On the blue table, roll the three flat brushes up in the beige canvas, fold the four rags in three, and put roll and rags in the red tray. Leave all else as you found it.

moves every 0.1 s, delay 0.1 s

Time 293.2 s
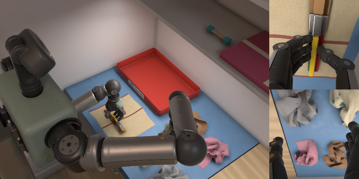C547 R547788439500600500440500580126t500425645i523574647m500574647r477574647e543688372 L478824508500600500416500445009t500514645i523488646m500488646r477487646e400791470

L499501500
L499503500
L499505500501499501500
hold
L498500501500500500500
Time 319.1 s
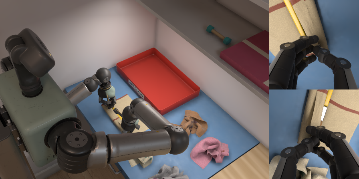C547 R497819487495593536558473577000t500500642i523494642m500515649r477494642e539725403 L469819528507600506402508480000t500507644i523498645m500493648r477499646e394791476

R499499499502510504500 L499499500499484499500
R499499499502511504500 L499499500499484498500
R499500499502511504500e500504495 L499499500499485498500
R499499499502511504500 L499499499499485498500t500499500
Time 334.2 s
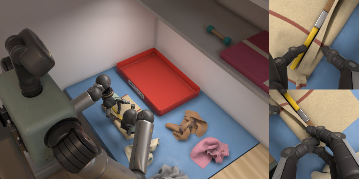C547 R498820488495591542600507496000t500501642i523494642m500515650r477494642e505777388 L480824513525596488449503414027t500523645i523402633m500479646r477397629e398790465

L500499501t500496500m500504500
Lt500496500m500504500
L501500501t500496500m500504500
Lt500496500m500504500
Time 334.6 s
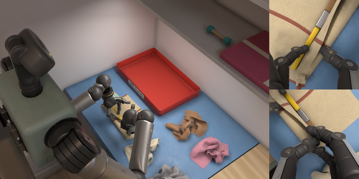C547 R498820488495591542600507496000t500501642i523494642m500515650r477494642e505777388 L480824513525596488449503414018t500519645i523402633m500483646r477397629e399790465

L500499501t500496500m500504500
L500500501t500496500m500504500
Lt500496500m500504500
Lt500496500m500504500
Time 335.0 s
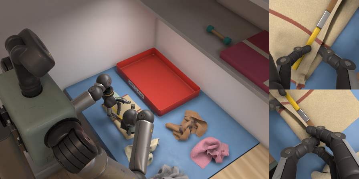C547 R498820488495591542600507496000t500501642i523494642m500515650r477494642e505777388 L481824514525596488449503414009t500515645i523402633m500488646r477397629e400790465

Lt500496500m500505500
Lt500496500m500505500
Lt500496500m500505500
Lt500496500m500505500
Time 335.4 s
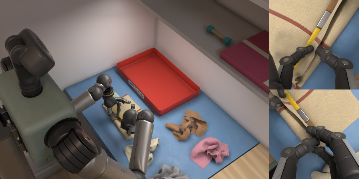C547 R498820488495591542600507496000t500501642i523494642m500515650r477494642e505777388 L481824514525596488449503414000t500511645i523402633m500493647r477397629e399790465

Lt500495500m500506499
Lt500495500m500507499
Lt500495498i500496496m500509496r500501501
Lt500489495i500499499m500519491r500505505
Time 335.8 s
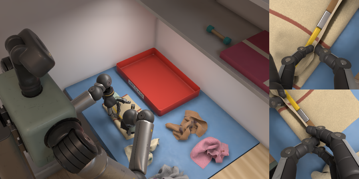C547 R498820488495590542600507496000t500501642i523494642m500515650r477494642e505777388 L481824514525596488449503414000t500510646i523402633m500493649r477397629e399790465

Lt500487493i500503502m500521489r500506505
L499496500t500490496i500505504m500516493r500506505
L498493500i500505503r500506505
L497491500i500503502r500506505
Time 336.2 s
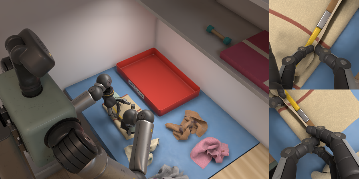C547 R498820488495591542600507496000t500501642i523494642m500515650r477494642e505777388 L481823514525596488449503414000t500510646i523408638m500493648r477403634e399790465

L496491500r500507505
L497493500i500499499
hold
Lr500504502
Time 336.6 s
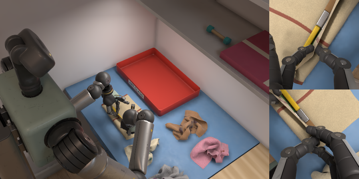C547 R498820488495590542600507496000t500501642i523494642m500515650r477494642e505777388 L480821514525596488449503414000t500510646i523414642m500493648r477410639e399790466

Li500497498r500504503
Lr500505503
Lr500503502
R500499500 L501500500r500500499
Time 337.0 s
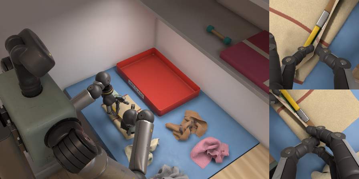C547 R498820488495591542600507496000t500501642i523494642m500515650r477494642e505777388 L480821514525596488449503414000t500510646i523415643m500493648r477415642e399790466

R501499501 L502501501r500500499
R503501502 L504501503r500501500
R503502502e506496501 L504502503r500505502
R503503503e509494500 L504503503r500506503
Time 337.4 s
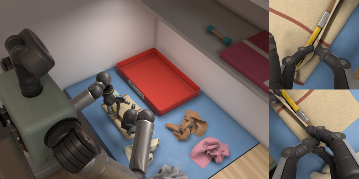C547 R499821489495591542600507496000t500501642i523494642m500515650r477494642e506777388 L481821515525596488449503414000t500510646i523415642m500493648r477416642e401790467

R504503502e508495500 L505504503
R504503502e504497500 L505504503
R503504502 L504503503
R502503501 L502502502r500501500
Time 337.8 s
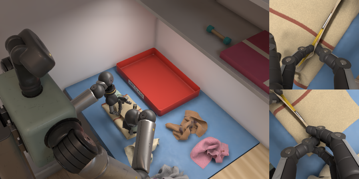C547 R501822490495591542600507496000t500501642i523494642m500515650r477494642e508775388 L483823517525596488449503414000t500510646i523415642m500493648r477422645e403790468

R501502500 L501502501
hold
hold
Li500496497
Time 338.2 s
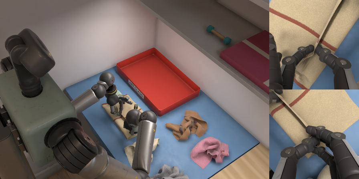C547 R501823491495591542600507496000t500501642i523494642m500515650r477494642e508775388 L484824517525596488449503414000t500510646i523415642m500493648r477423645e403790468

Rt500509494i500502501m500482493r500502501 L499500500t500492496m500512494r500497499
R500500500t500497499i500512503m500491495r500512503 L500500500t500500498i500493495m500502497r500487493
Rt500484503i500521505m500500497r500521505 Lt500507499i500487491m500492498r500484491
Rt500480503i500521504m500503497r500521504 Lt500510500i500487490m500489499r500482489
Rt500480503m500505498 L499499500t500509500m500489500r500485489
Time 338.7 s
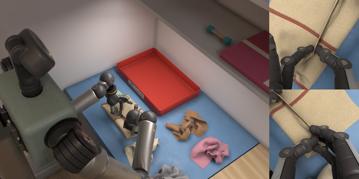C547 R501824491495591542600507496002t500493643i523508645m500513647r477508645e508775388 L484824517525596488449503414005t500513645i523409639m500490646r477409638e404790468

Rt500489502m500504500 Li500495496m500494500
Rt500496500 Lt500502500i500495496
Lr500496496
R500499499 L500499500r500496496
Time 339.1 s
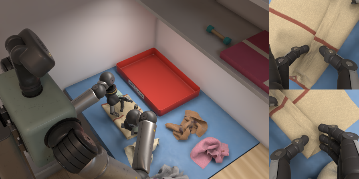C547 R501824491495591542600507496020t500480645i523518647m500518647r477518647e508775388 L484824517525596488449503414020t500520645i523404635m500482646r477400632e404790468

R501500499 L500500501i500496497
R501500500 L500500502i500496497
R501500500 Li500496496
R501499500 L501499501i500496497
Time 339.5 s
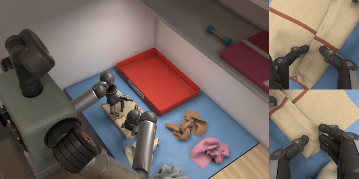C547 R502824491495591542600507496020t500480644i523518647m500518647r477518647e508775388 L485824518525596488449503414020t500520645i523401632m500482646r477400632e404790468

R502500500 L501500501i500496496
L500500501i500496497
L500500501
R500499499
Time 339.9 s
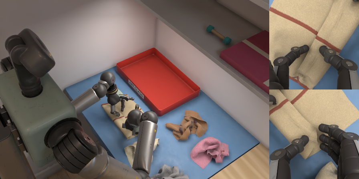C547 R503824491495591542600507496020t500480644i523518647m500518647r477518647e508775388 L485824519525596488449503414020t500520645i523397629m500482646r477400632e405790468

hold
hold
hold
R500500500 L500499500
R501500501 L501499501
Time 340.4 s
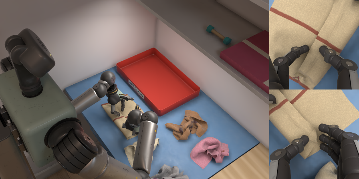C547 R503824491495591542600507496020t500480644i523518647m500518647r477518647e508775388 L485824519525596488449503414020t500520645i523399630m500482646r477400632e405790469

R502499502 L502499502
R503499503 L503500503
R504499503 L504500503
R504499503 L504499503
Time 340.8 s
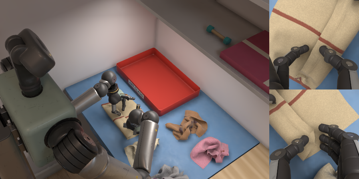C547 R505824492495591542600507496020t500480644i523518647m500518647r477518647e509775389 L487825520525596488448503414020t500520645i523399630m500482646r477400632e407789470

R504500503 L504499503
R503500503 L504500502e505499507
R503500503 L503501502e504499508
R503500503 L503501503e505499506
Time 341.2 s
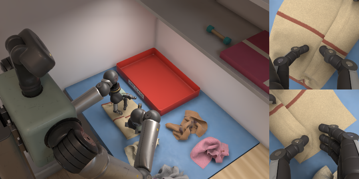C547 R507825494495591542600507496020t500480644i523518647m500518647r477518647e509774390 L489825521525596488449503414020t500520645i523399630m500482646r477400632e408789472

R503500503 L503501503
R503500502 L503501502
R502500502 L502502501
R501499501 L501501501
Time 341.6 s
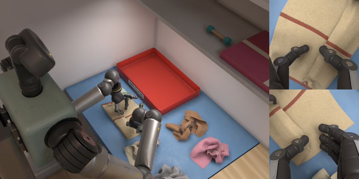C547 R508825495495591542600507496020t500480644i523518647m500518647r477518647e509774391 L490826523525596488448503414020t500520645i523399630m500482646r477400632e410789473

R500499500 L500500500
hold
hold
R501494499 L500494501
R502488500 L501488502
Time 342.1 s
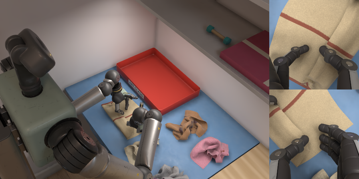C547 R508825495495591542600507496020t500480644i523518647m500518647r477518647e510773391 L491826523525596488448503414020t500520645i523399630m500482646r477400632e410789473

R503483500 L501483504
R503481500500499500500e513488507 L501481505
R504483500500494497500e520483504 L499483505502503501500
R505485499500488495500e522480501 L498485505504506502500
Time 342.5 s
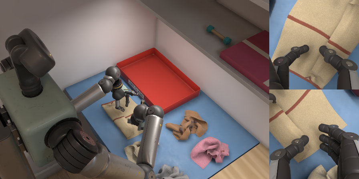C547 R510818495495590542600506498020t500480644i523518647m500518647r477518647e515769393 L491819525525596488448503415020t500520645i523399630m500482646r477400632e411788478

R505488497500485494500e521480499 L498487506506507502500
R505489496501485493500e520479497 L497489506506507502500
R505491496501485493500e519480495 L496491506506508502500
R505492495500485494500e517481496 L496492506506508502500
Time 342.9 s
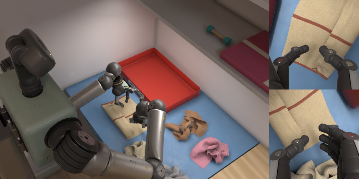C547 R513813494495591542598496519020t500480644i523518647m500518647r477518647e524760392 L490814527520598494439508421020t500520645i523399630m500482646r477400632e409788484

R505495496500488495500e513485496 L496495505504506502500
R504497496500492496500e508489496 L496498504503504501500
R501499498500495498500e504494498
hold
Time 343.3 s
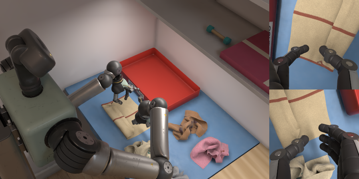C547 R515811493495591541593489534020t500480644i523518647m500518647r477518647e528755390 L489813530518598499433511427020t500520645i523399630m500482646r477400632e407788486

hold
hold
Lt500503501i500500499m500497502r500497498
R499499499 Lt500516505i500506505m500484505r500504504
Lt500533505i500512509m500467504r500515510
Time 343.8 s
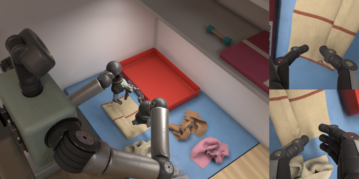C547 R515812493495591541593489535020t500480644i523518647m500518647r477518647e528755390 L489813530518598499433511427029t500524647i523402633m500477649r477400632e407788486

Lt500547500i500518511m500453499r500523514
Lt500543495i500515508r500521511
Lm500475495
hold
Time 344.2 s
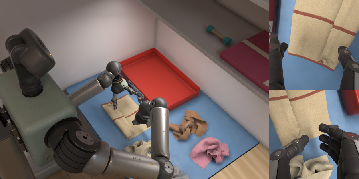C547 R515812493495591541593489535020t500480644i523518647m500518647r477518647e528755390 L489813530518598499433511427121t500570647i523424648m500431648r477424646e407788486

Lm500495498
Li500496497
R500499500500499499500t500496501i500504500m500504500r500504500 L499499498500501501500t500498499i500503498m500503499r500504500
R501498500500496498500t500493501i500508500m500508500r500507500e505494501 L498500495501501501500t500494500i500507498m500506500r500508500
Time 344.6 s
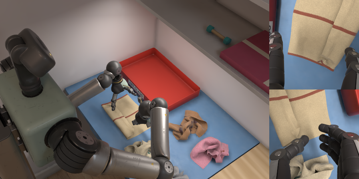C547 R515812493495591541593489536021t500479645i523519647m500519647r477519647e528755390 L489813529517598499432511427126t500574645i523427649m500428647r477427647e407788486

R502498499500491497500t500492500i500508500m500508500r500508500e509487502 L496500492501502501500t500491500i500510498m500509500r500510500
R504497498499487495500t500494500i500506500 L495501489501503502500t500490500i500507498m500510500r500510500
R505497499498486494500 L495501488502503502500t500491500i500507499m500510500r500510500
R504498500498485494500e507487507 L495502487502503502500t500492500i500508500m500510500r500510500
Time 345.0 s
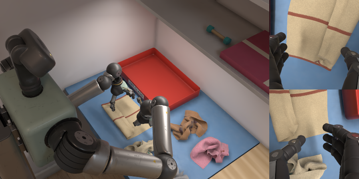C547 R517811492495592539584483551036t500472645i523527647m500526647r477527647e531750392 L487813525515599500429511430106t500563645i523439647m500440647r477440647e404789487

R504498500499485494500e510481506 L495502488502504502500t500493500i500510500m500511500r500511500
R505497499499485494500e509482505 L496502489502504502500t500494500i500511500m500511500r500511500
R505498499498486494500 L496502489502503502500t500493500i500511500m500511500r500511500
R505499499498486494500 L495502490501503502500t500493500i500511500m500511500r500511500
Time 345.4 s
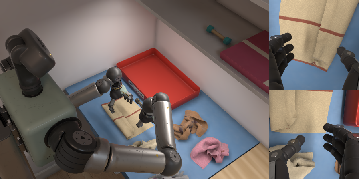C547 R520810492495593536569478569037t500472645i523527647m500527647r477527647e534744394 L486814520512599503425511434085t500556646i523451647m500453647r477453647e401789487

R504498500498485494500e504490507 L495502490501503503500t500492499i500511500m500511500r500510500
R504498500499485494500e506484507 L496502491502503503500t500491499i500505500m500505500r500505500
R504498501499485494500e506483507 L497502492502504502500t500490500i500505500m500504500r500504500
R504499500498485494500 L497502492501504502500t500490500
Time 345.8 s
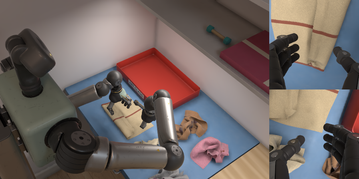C547 R522810492496594533550474583037t500472645i523527647m500527647r477527647e537738396 L484816517508600505422509439067t500547645i523460647m500462647r477462647e399789489

R503500500498485495500 L497502493501503502500t500501500i500501500
R504500500498485496500 L498502494500502501500t500496500i500505500m500505500r500504500
R504499501498485496500 L498502494499501501500t500498500i500502500m500501500r500501500
R504499501498485496500 L497502495499501501500t500495500i500501500
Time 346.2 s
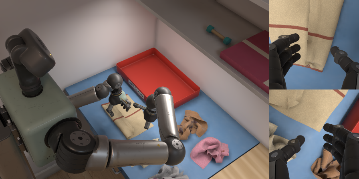C547 R524810493495596529528474592037t500472645i523527647m500527647r477527647e537735400 L484817514506600505419507441060t500542645i523464647m500465647r477465647e399790488

R504500500498485496500 L497502495499501502500t500497500i500501500m500500499r500501500
R504500500498485496500 L497502495499501502500t500492499i500504499m500503499r500503499
R503500501498485495500 L498502495499501501500t500498500i500499500m500499500r500499500
R503501501498485495500 L498503495499501501500
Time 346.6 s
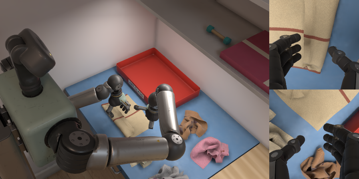C547 R526811493495597525504475597037t500472645i523527647m500527647r477527647e537732403 L483818512503600503418504442053t500537645i523466646m500466646r477466646e399790488

R503501501498485496500 L498503495499501501500
R504501501498484496500 L498503496499502502500i500499500
R504502501497484496500 L498503497499502502500
R503502502497485496500 L498503497499501501500
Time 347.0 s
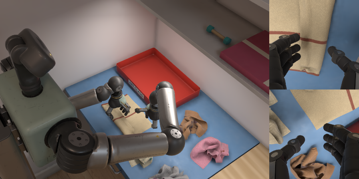C547 R528812494496598520479480596037t500472645i523527647m500527647r477527647e536730407 L482820510501600501417501444056t500538645i523464647m500464647r477464647e399790487

R502501502498487496500 L498502498499501501500
R502501500499490497500 L498501499
R501500500500493498500 L499500499
R500500500500497499500
